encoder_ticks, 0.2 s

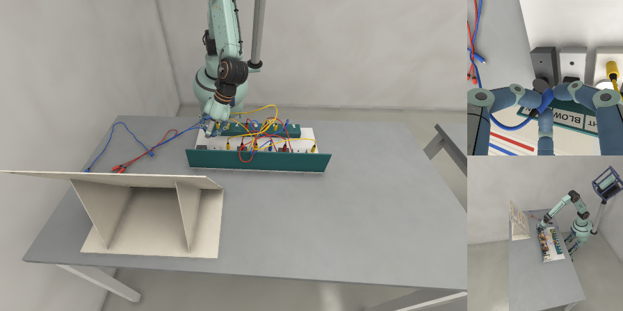R joints -3 22 100 -33 49 -19, 503 -76 123, 9 -40 -91, 74 64 -21, 16, tips 0 -13 132, 17 10 142, -13 8 133. Torso joints 255. Base. Camera 1130 -36 688, -67 6 -74, 11 99 -2
2015,2300,3186,1672,2610,1835,16,0,-13,132,17,10,142,-13,8,133,255,0,0,2048

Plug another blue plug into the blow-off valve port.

1992,2331,3201,1624,2575,1888,1,0,-9,129,16,10,142,-7,2,128,255,0,0,2048
